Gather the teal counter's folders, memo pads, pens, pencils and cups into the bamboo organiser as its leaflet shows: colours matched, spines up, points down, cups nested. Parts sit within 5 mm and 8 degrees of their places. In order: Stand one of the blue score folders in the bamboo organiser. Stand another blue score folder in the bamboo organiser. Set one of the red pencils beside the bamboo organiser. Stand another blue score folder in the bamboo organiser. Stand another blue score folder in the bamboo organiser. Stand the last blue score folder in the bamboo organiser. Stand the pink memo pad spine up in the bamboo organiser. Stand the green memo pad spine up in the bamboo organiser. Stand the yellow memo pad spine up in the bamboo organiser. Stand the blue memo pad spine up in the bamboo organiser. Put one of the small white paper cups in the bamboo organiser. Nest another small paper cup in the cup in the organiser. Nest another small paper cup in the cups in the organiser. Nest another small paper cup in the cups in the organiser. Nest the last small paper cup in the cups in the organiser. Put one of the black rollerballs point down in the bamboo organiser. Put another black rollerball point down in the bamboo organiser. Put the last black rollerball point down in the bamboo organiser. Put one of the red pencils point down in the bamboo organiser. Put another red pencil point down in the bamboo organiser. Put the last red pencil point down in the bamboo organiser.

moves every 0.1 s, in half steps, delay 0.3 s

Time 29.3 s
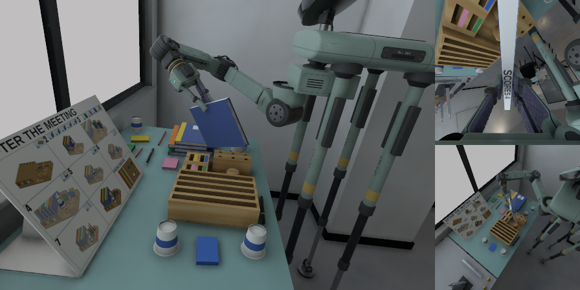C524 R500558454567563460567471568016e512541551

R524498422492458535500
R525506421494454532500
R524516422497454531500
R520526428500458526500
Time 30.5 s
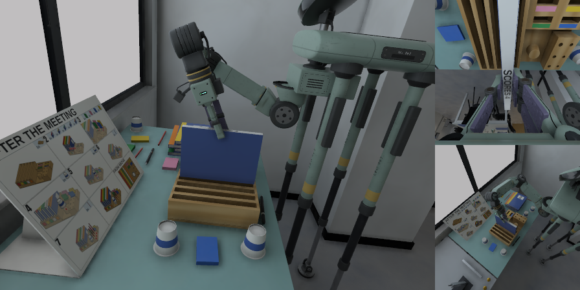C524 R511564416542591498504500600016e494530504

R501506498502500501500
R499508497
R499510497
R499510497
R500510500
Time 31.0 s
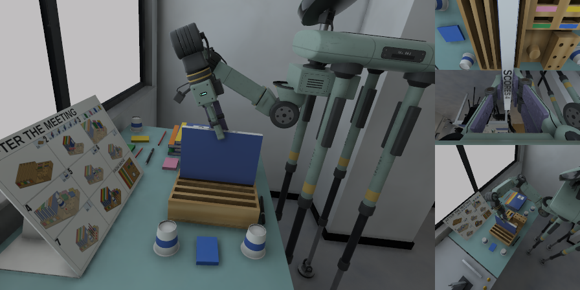C524 R511565415542591498504500600016e494530504

R500510500
R500510500
R500510500
R500510500
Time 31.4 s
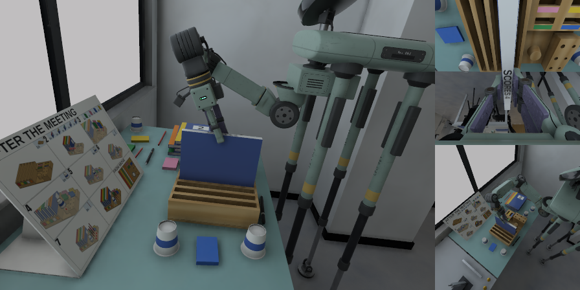C524 R511567415542591499504500600016e494531504

R500512500
R500512500
R500510500
R500508500
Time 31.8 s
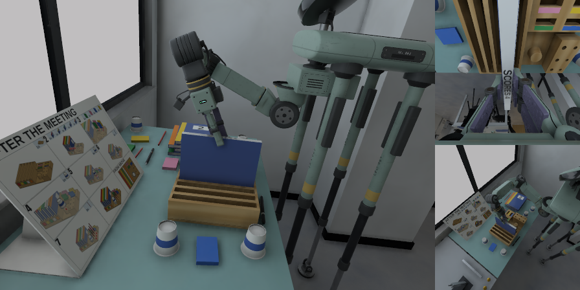C524 R511569415542591499504500600016e493532504

R500510500
R500510500
R499510502
R500510500
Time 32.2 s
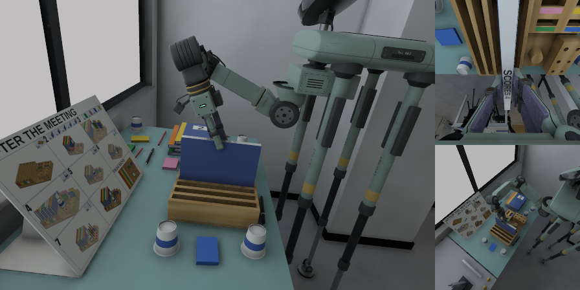C524 R511572415542591499504500600016e493533504

R500512500
R500512500
R500510500
R500510500
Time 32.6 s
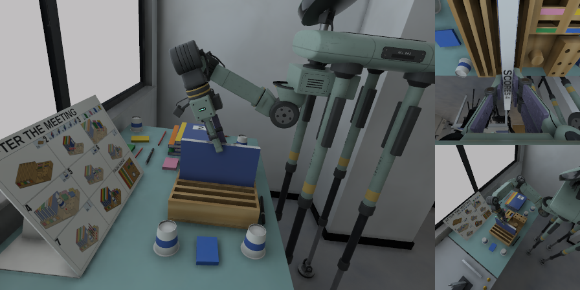C524 R511575415542591499504500600016e493534505

R500510500
R500510500
R500510500
R500512500500500500510
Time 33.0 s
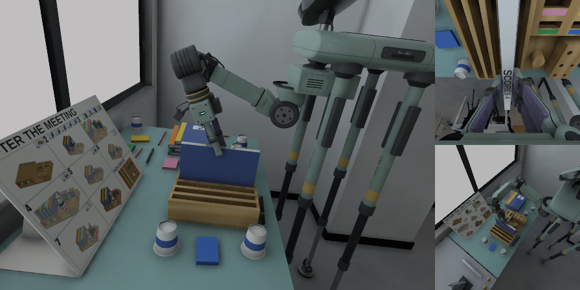C524 R511577415542591499504500600016e492535505

R500508500500500500504
hold
hold
hold
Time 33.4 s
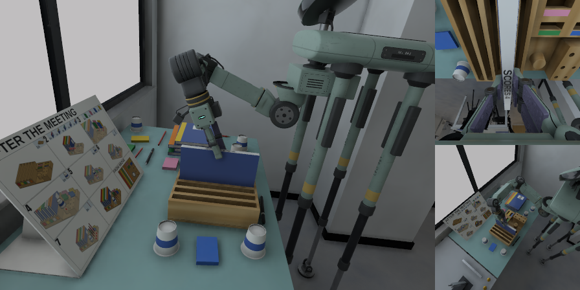C524 R511580415542591499504500600016e492536505

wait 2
R493484500
R485468505499500502500
R479468522491502503500
R477480547482504505500
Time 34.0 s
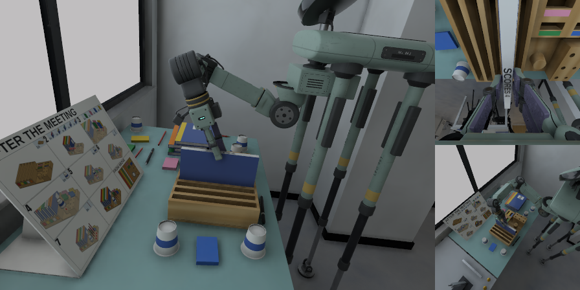C524 R511580415542591499504500600020e492536505

R475494576480506509500e521524608
R473506597482508513540
R472516606490508515540
R475522605496508517540
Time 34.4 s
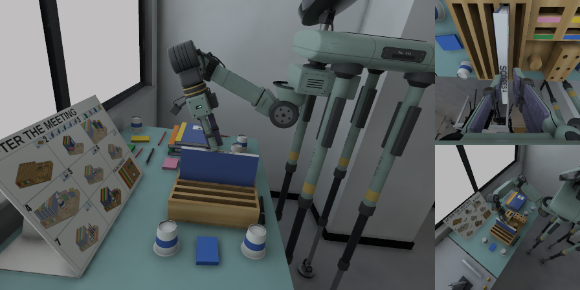C524 R507574420540591492505506600020e494535513

R476530604503506521540
R477536606508506522540
R478538605510504521540
R478538605511504519540e561520572
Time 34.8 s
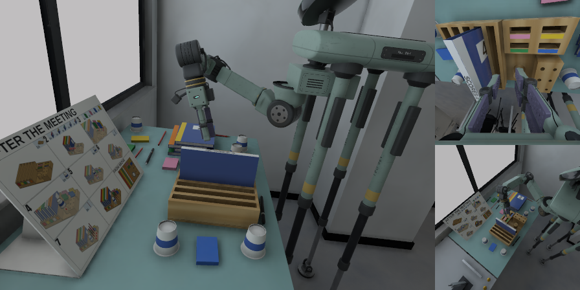C524 R502577441529594482510516598032e502540538

R480534606510502518540
R481532607511500516540
R483528608509498515538
R485524609509496513500
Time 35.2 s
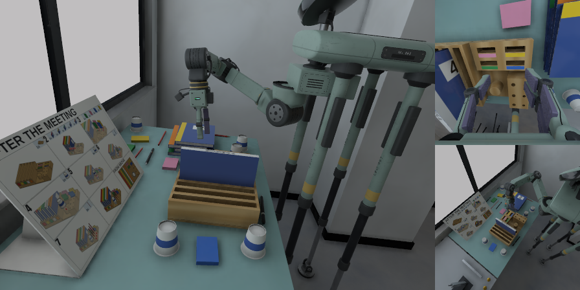C524 R497585463513598486511512599068e516544556

R485522612510494511500
R489518607509492508500e587500542
R491516603509492504500e582488531
R494510591509492501500e564496522
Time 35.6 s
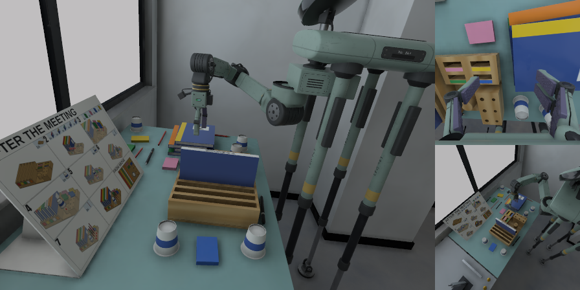C524 R493591486502600492509508599103e532550570

R495506571508494498500e548488514
R497504546507496497500e533472504
R498502522e517472499
Re507486500
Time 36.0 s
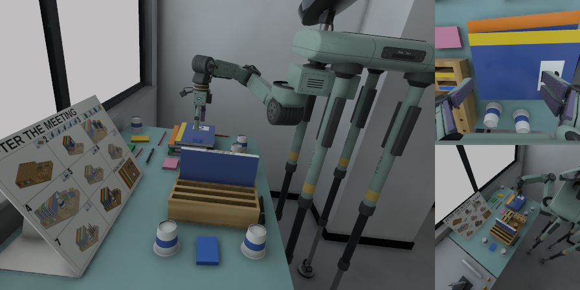C524 R491594507499600497503503600114e549551577

R500500500500500500500
hold
hold
R500512500
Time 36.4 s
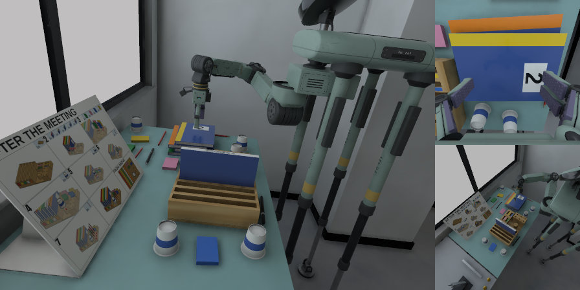C524 R490595514500600500501500600114e553546577

R500524500
R498536499
R498540499
R500534500500498500500
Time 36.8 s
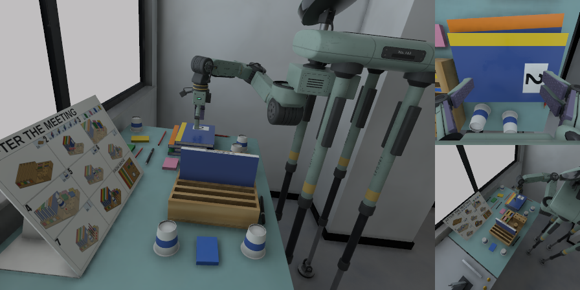C524 R491597514500600500501500600114e553547578

R500524500
R500516500
R500514500
R500508500
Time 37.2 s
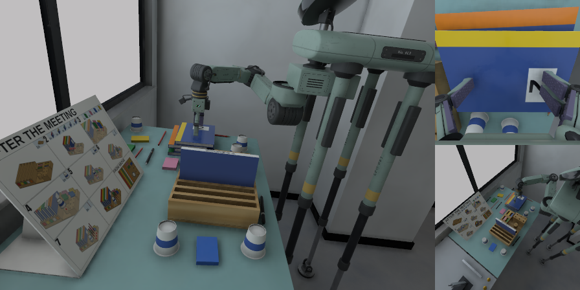C524 R490604514500600500500500600114e553550578

hold
hold
R500502500
hold
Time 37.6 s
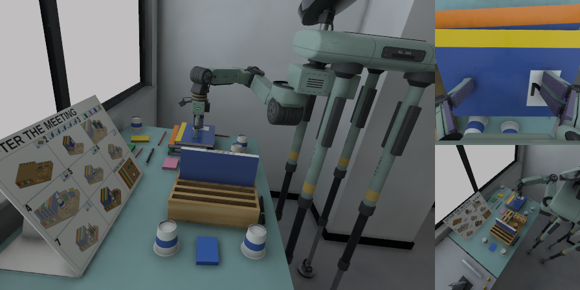C524 R490606513500600500500500600115e553551578

R500504500500504500500
R501504503500508500500
R501504506500512500500
R500504507500520500500
R499504509500524500500
R499504509500526500500
R501504510500528500500
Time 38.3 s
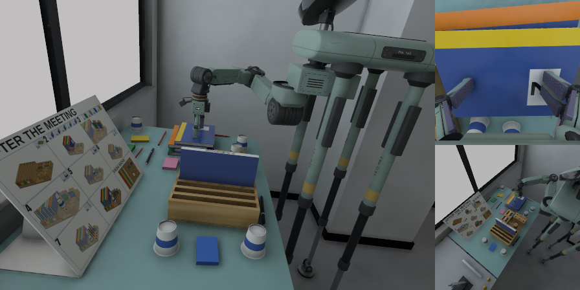C524 R491606514500600500505500600115e554551578

R501504510500528500500
R501506510500528500500
R501504510500528500500
R501504510500528500500
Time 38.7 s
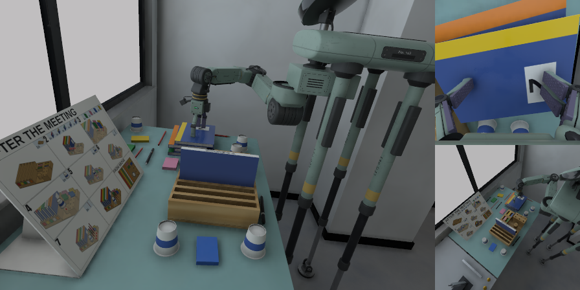C524 R490606515500600500522500597115e555550579

R500504512500528500500
R501506510500528500500
R501506510500528500500
R501504510500528500500
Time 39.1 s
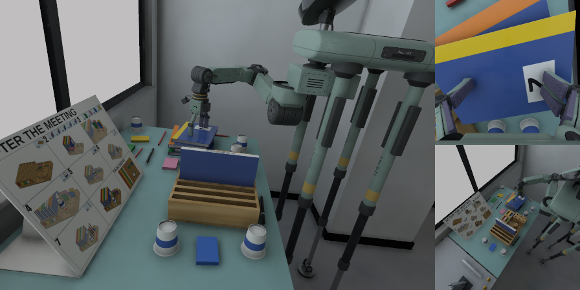C524 R491606517500600500541500591115e557548579

R500504512500528500500
R501506510500530500500
R501506510500528500500
R501504510500528500500
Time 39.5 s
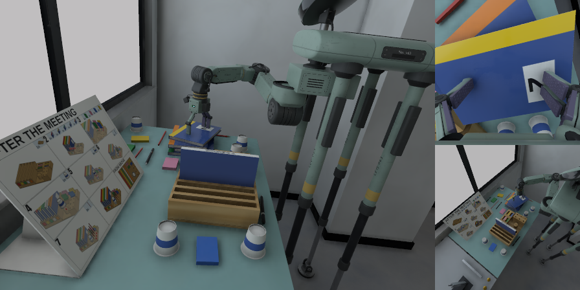C524 R491606519500600500557500582115e559547579

R501504510500528500500
R501506510500528500500
R501506510500528500500
R501504510500528500500
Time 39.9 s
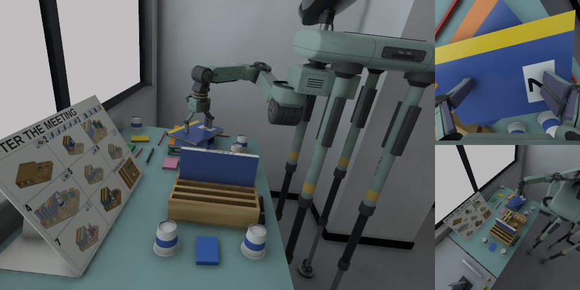C524 R491606521500600500572500569115e561545579

R501504510500528500500
R501506510500528500500
R501506510500528500500
R501506510500528500500
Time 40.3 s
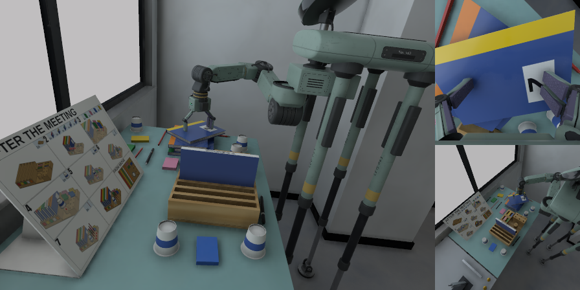C524 R491606523500600500584500554115e562543579

R501504510500528500500
R501504510500528500500
R501506510500528500500
R500506512500528500500
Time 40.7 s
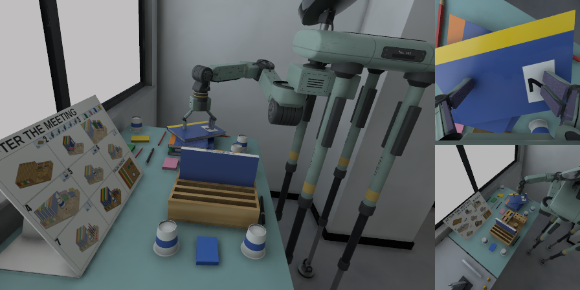C524 R491606525500600500593500536116e564542578

R498504511500528500500
R499504509500526500500
R502506508500524500500
R502506508500520500500
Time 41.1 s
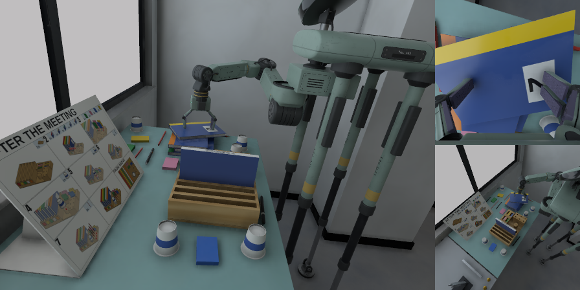C524 R491606527500600500598500517116e566540578

R501504506500516500500
R501504503500510500500
hold
hold
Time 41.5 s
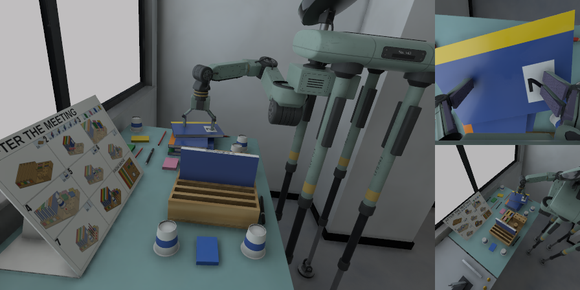C524 R491606529500600500600500500116e567538578

R500488500500502500504
R501470503497502498500
R502464508483504494500
R504470517467508488460
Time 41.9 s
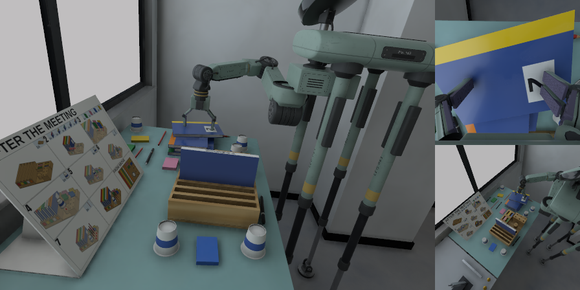C524 R491606529500600500600500496115e567538578

R502476527457514482460
R502478534453518477460
R504480538451522476460
R504484538454526480460
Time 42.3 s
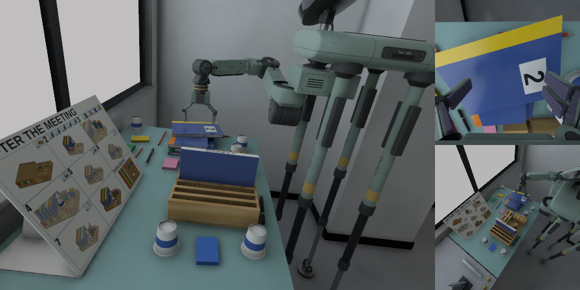C524 R491600531504599488600495493119e570540578

R501486536455532481460e512554510
R500488533457534482460
R499492531457534482460
R498494532460536481464
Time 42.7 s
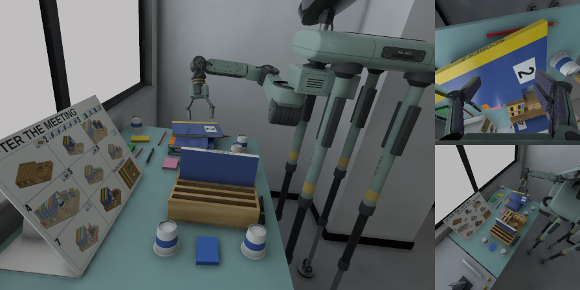C524 R492595539514588454595475483090e572549581

R497498531461538480500
R497502531462536478500
R497506531464536475500
R495508530463534472500
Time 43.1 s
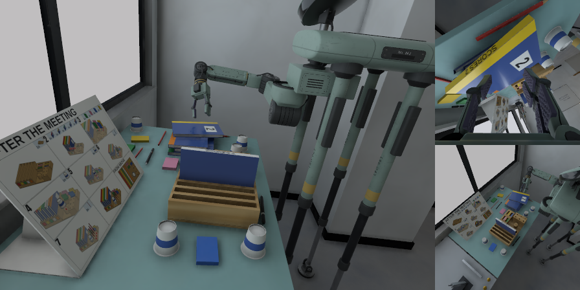C524 R492593546509567426584455470054e576560582

R495512530463534469500
R495518530464532467500
R495524526466528464500
R496532521465524461500
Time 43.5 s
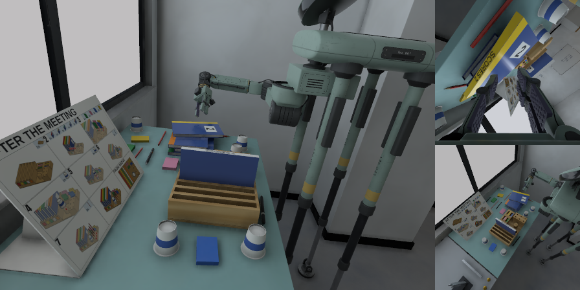C524 R491594552498544410566433466036e579568583

R497538515465522461500
R500542512467518460500
R500540507469514459500
R501534503473510464500e496502500
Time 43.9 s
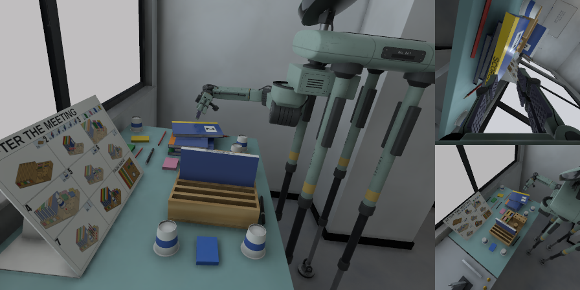C524 R490599558486521403538411475036e581575582

R500526500480506473500e492488502
R500514500487504482500e491486503
R500506500495502490500
hold
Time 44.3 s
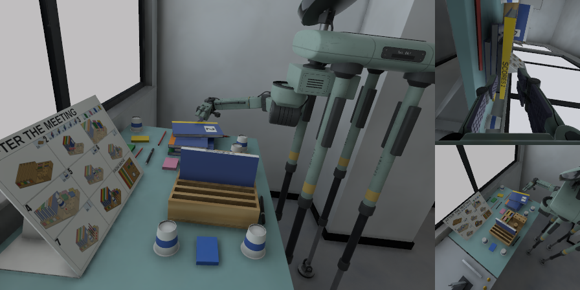C524 R490607560479504402509401494036e581580582

hold
hold
R495500485
R492498469
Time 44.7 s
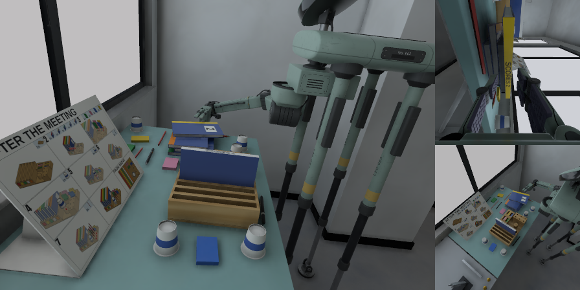C524 R490609560477500403500400500036e580578582

R489498457
R490498456
R492500461
R492500471
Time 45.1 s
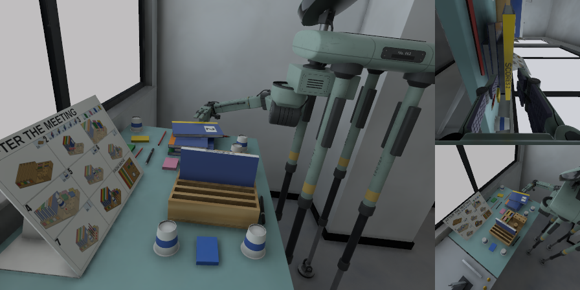C524 R489609556478500403500400500036e581578582

R495500485
R499500494
hold
R500500500500500500472
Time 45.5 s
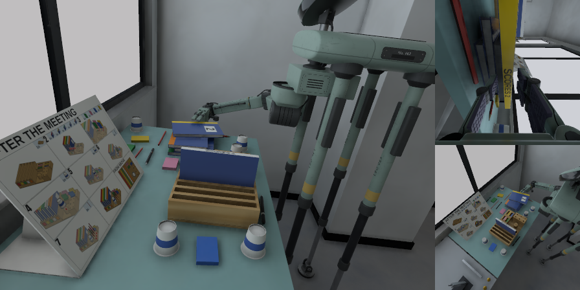C524 R487609549478500403500400500036e582578582

R500500500
hold
hold
hold
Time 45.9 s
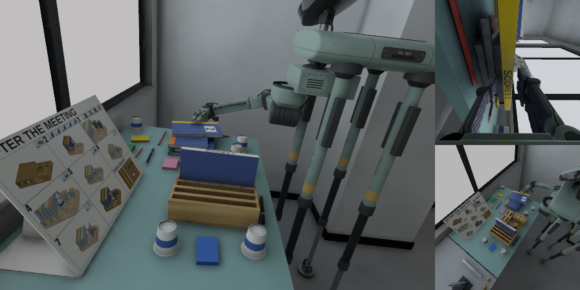C524 R487609548478500403500400500035e582578582

hold
hold
hold
hold
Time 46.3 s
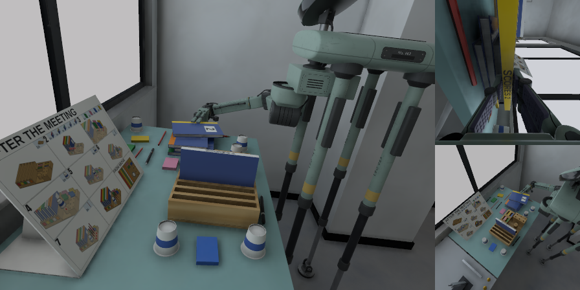C524 R487609548478500403500400500016e582578582

hold
R500484500501498503500e493482503
R500468496500494507500e488462504
R501448479503484518500
R500436462505472529500
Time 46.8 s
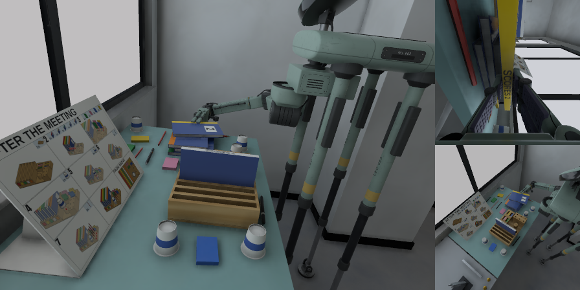C524 R487609548478500403500400500015e582578582

R501430443505462537500
R501432427506460539500
R500436415506460539500
R502440408507460538500
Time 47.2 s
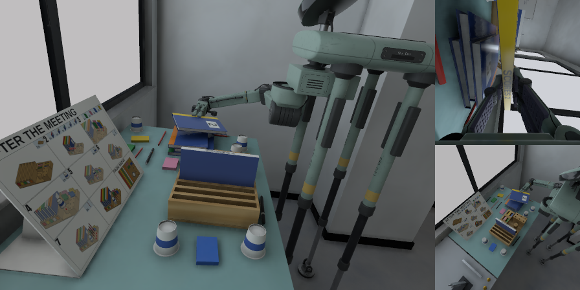C524 R487597543492501400516401497015e578571583

R501442403507460538500
R501448403508460539500
R501452406508462539500
R502454404508462539500
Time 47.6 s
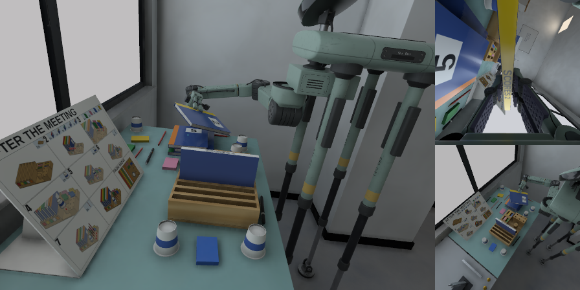C524 R487584524521509403544410501015e566567582

R503456410507462538500
R503454410505462541500
R502456411504462543500
R501454413502462542500
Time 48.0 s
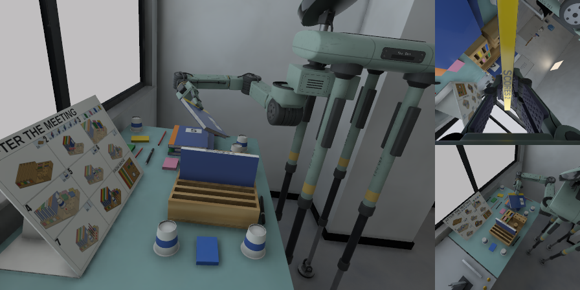C524 R488574504543525413566426511015e552560579

R500454415497464541500
R501452417495464542500
R500450419490466541500
R499446416485466542500
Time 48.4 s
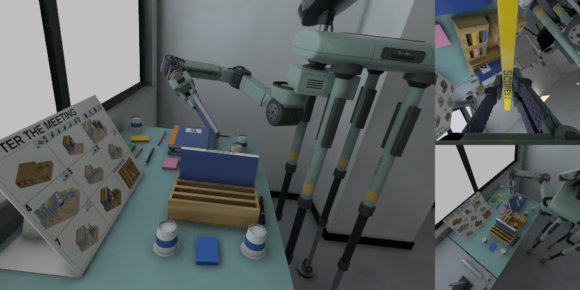C524 R488565485555544429580449530015e536552572

R498448422480470542500
R499446421477470543500
R499448421477470543500
R500450422477470543500
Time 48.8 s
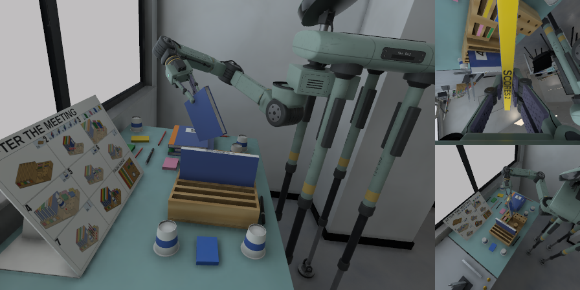C524 R488555468556556439581478554015e522546562

R501454420476472541500
R504458417476472541500e451500443
R508470410480470542500e449500434
R514482400484466540500
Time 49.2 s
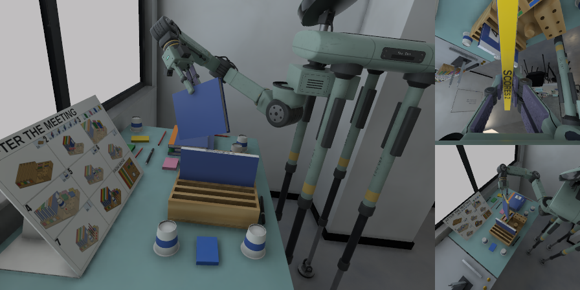C524 R488544451550564442568513572015e512542551

R523504401494466532500
R531526403503468525500
R538546411513470518500
R542558420520472510500
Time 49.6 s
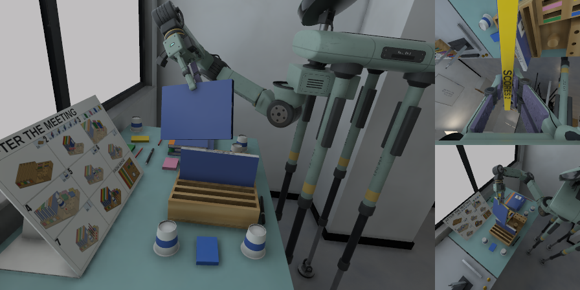C524 R490538431544571444541539582015e502540537

R546566428528476508500
R548570433535480508500
R546564444538484508500
R543558452538488508500
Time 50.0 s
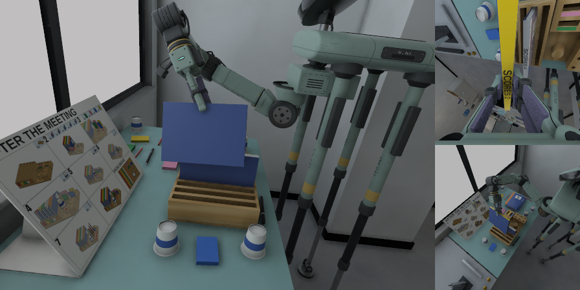C524 R499549413546581463517533593015e495536518

R533542467529494507500
R522526481520496506500
R510512492
hold
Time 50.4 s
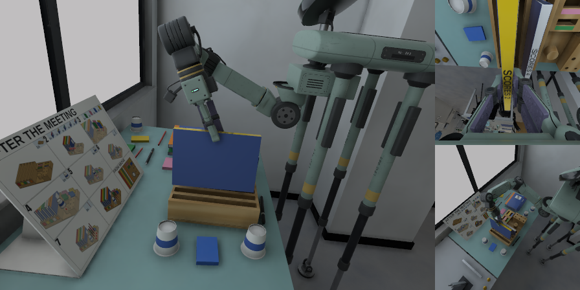C524 R508562401544590492505506600015e493530495

hold
hold
hold
R501504498502500501500
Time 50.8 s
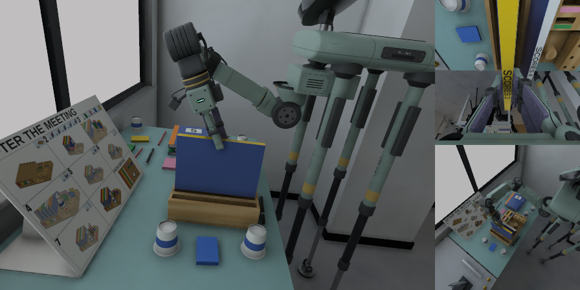C524 R510565400542591498504500600015e494529489

R502508497
R502510497503500499500
R501510498503500499500
R500510500
R500510500
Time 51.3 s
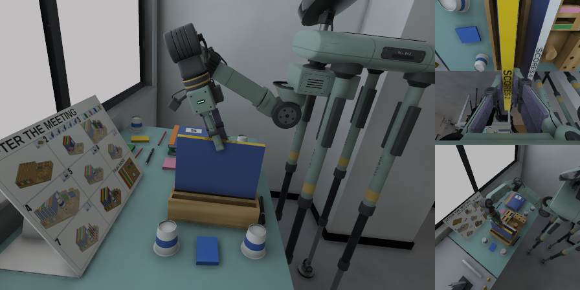C524 R510566399541591498504500600015e494529488

R500512500
R500512500
R500510500
R500510500
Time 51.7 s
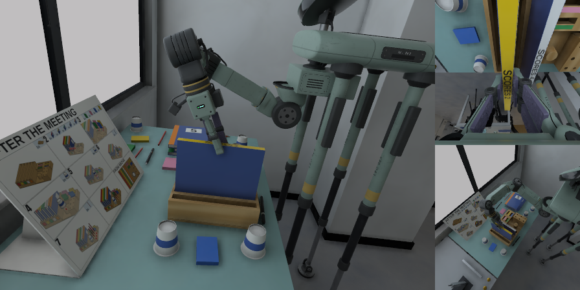C524 R511568399542591499504499600015e494530488

R500510500
R500510500
R500510500
R500512500
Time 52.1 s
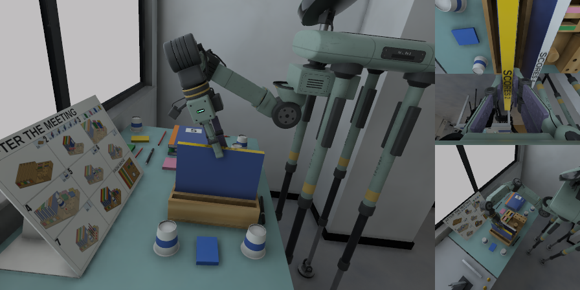C524 R511571399542591500504499600015e493531488

R500512500
R500510500
R500510500
R500510500
